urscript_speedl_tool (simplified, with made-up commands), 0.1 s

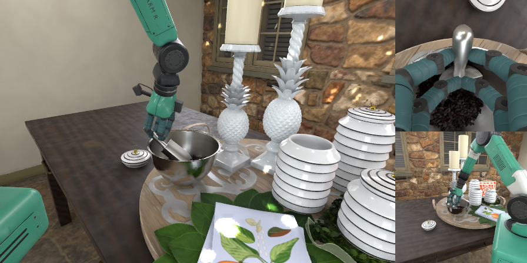R -110 260 617, -19 94 29, 28 -23 93, 12, tips 19 -13 145, 18 15 145, -18 5 143, -18 -5 143. Camera 449, 1 37 93, 100 -3 0

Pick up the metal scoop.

speedl(in_tool([0.033, 0.005, -0.018, 0.06, -0.58, -0.17]), a=5)
rq_move(254)
set_thumb([0.000, 0.000, 0.000])
set_index([0.000, 0.000, 0.000])
set_middle([0.000, 0.000, 0.000])
set_ring([0.000, 0.000, 0.000])
